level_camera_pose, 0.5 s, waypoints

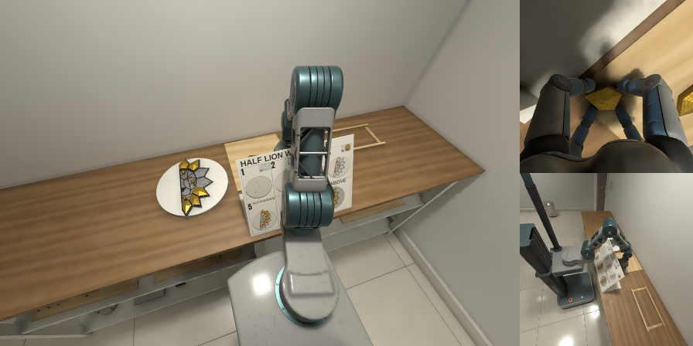R 112 715 584, 0 100 0, -39 0 92, 59, tips 0 -39 158, 38 0 157, 0 39 158, -39 0 157. Base. Camera 741, 0 79 62, 100 0 0
R528679396500600500461500592059t500500500i500500500m500500500r500500500 B500500500

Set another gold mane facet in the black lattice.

R528679396500600500460500592047t500505500i496500500m500493500r505500500
